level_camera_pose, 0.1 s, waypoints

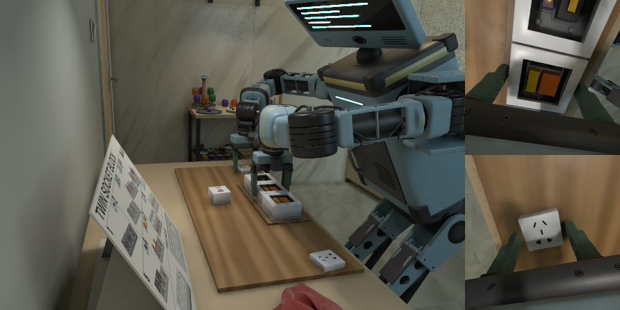R 62 422 1332, 0 100 0, -92 0 -39, 66. L 131 409 1043, 0 100 0, 97 0 26, 95. Base. Camera 460, 1 28 96, 100 -3 0
R515606583500600500408500461066 L533602511500600500597500526095 B500500500

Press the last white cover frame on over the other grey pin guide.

R515606583500600500407500463049 L533602511500600500596500527095
